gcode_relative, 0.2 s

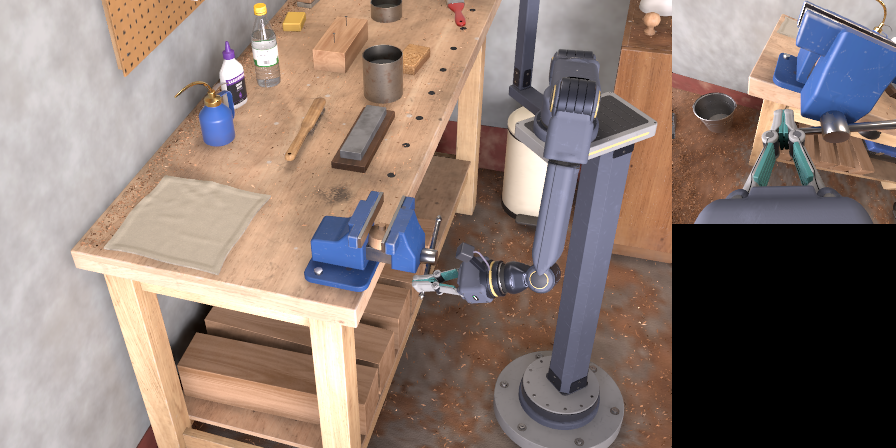R 563 183 30, 66 -67 -34, -59 -74 33, 0. Camera 1144 1165 1119, -30 -71 -64, -90 43 -6

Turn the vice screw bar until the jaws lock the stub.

G91 G1 X-2.2 Y-1.7 Z-9.5 A0.0 B0.0 C0.0 S0.1
